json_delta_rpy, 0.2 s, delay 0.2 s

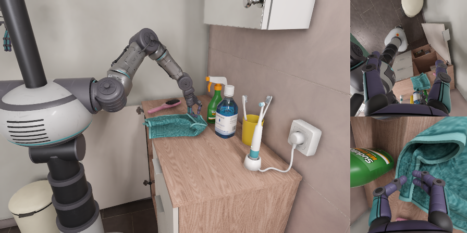R 249 -502 880, 9 -36 -93, -46 81 -36, 8, tips 0 -8 92, 8 11 94, -8 11 94. L 262 170 1188, 0 0 -100, 94 -34 0, 83, tips 0 50 96, 8 -49 97, -8 -49 97. Camera -618 -322 1290, 90 -8 -43, -10 -100 -1

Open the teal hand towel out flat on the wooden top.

{"right": {"position": {"x": 15.6, "y": 15.4, "z": 10.7}, "rotation": {"roll": 2.8, "pitch": -1.4, "yaw": -6.7}, "grip": 0.59, "thumb": {"thumb_x": 0.0, "thumb_y": -1.7, "thumb_z": -0.2}, "index": {"index_x": 0.0, "index_y": 1.4, "index_z": -0.4}, "middle": {"middle_x": 0.0, "middle_y": 1.5, "middle_z": -0.3}}}
